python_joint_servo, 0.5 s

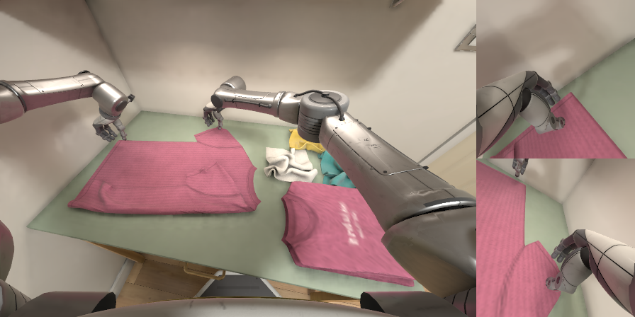R joints 84 15 -81 56 88 -43 2, 784 117 830, 0 0 -100, 57 82 0, 43, tips 14 21 134, 25 81 135, 6 80 135, -11 81 132. L joints 79 66 -93 62 -113 76 -79, 701 542 830, 0 0 -100, -17 -99 -1, 36, tips 14 -25 134, 25 -77 135, 6 -76 135, -11 -77 131. Torso joints 637. Base. Head 0 49. Camera 135 3 1332, 66 0 -76, 0 -100 0
right.servo_j([1.464, 0.264, -1.414, 0.975, 1.537, -0.743, 0.027])
right.gripper.move(0.043)
right.move_thumb(0.014, 0.021, 0.134)
right.move_index(0.025, 0.081, 0.135)
right.move_middle(0.006, 0.080, 0.135)
right.move_ring(-0.011, 0.081, 0.132)
left.servo_j([1.374, 1.145, -1.628, 1.082, -1.964, 1.322, -1.387])
left.gripper.move(0.036)
left.move_thumb(0.014, -0.025, 0.134)
left.move_index(0.025, -0.077, 0.135)
left.move_middle(0.006, -0.076, 0.135)
left.move_ring(-0.011, -0.077, 0.131)
torso.move(0.637)
base.move(0.000, 0.000, 0.000)
head.move(0.000, 0.851)

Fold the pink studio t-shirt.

right.servo_j([1.463, 0.259, -1.411, 0.965, 1.541, -0.744, 0.018])
right.move_ring(-0.011, 0.080, 0.132)
left.servo_j([1.372, 1.139, -1.628, 1.072, -1.963, 1.321, -1.391])
left.gripper.move(0.035)
left.move_thumb(0.014, -0.024, 0.134)
left.move_middle(0.006, -0.077, 0.135)
head.move(-0.003, 0.851)
